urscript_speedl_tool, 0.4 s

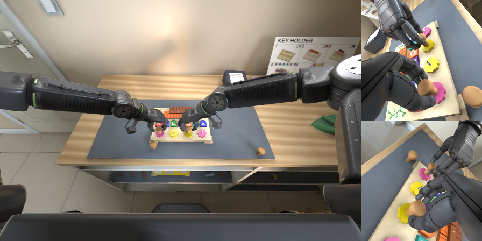R 34 499 317, 1 100 0, -100 1 6, 28, tips 14 19 104, 20 59 105, 5 59 105, -9 36 47, -19 35 43. L -96 501 318, -1 100 0, -95 -1 -33, 28, tips 13 -18 105, 20 -58 105, 4 -59 106, -9 -35 47, -18 -36 43. Base. Head 0 54. Camera 568, 0 81 59, 100 0 0

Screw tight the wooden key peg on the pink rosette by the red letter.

speedl(in_tool([-0.001, 0.000, 0.001, 0.01, 0.00, -1.29]), a=5) # right
rq_move(164) # right
set_thumb([-0.003, 0.000, 0.000]) # right
set_index([0.000, 0.000, 0.000]) # right
set_middle([0.000, 0.004, -0.002]) # right
set_ring([0.000, -0.002, 0.011]) # right
set_little([0.001, -0.001, 0.008]) # right
speedl(in_tool([0.001, -0.001, 0.000, -0.01, 0.00, -1.28]), a=5) # left
rq_move(167) # left
set_thumb([0.000, 0.000, 0.000]) # left
set_index([0.000, 0.000, 0.000]) # left
set_middle([0.000, 0.000, 0.000]) # left
set_ring([0.000, 0.000, 0.000]) # left
set_little([0.000, 0.000, 0.000]) # left
set_base([0.000, 0.000, 0.000])
set_head([0.00, 0.00])
